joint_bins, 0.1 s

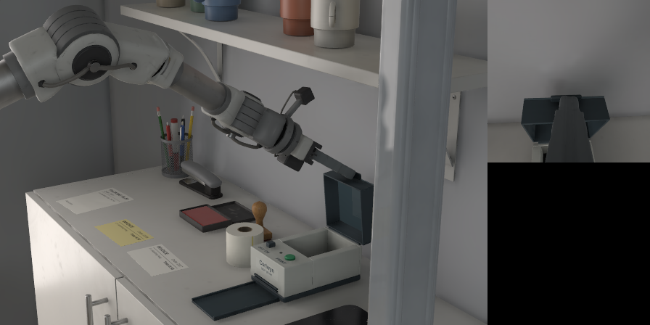R joints 103 61 27 67 70 -21 95, -1 -824 1056, -12 -83 -54, -99 14 0, 0. Torso joints 377. Camera -1090 57 1532, 81 -49 -31, -52 -85 -1

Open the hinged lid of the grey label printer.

127 131 127 122 133 129 122 0 128
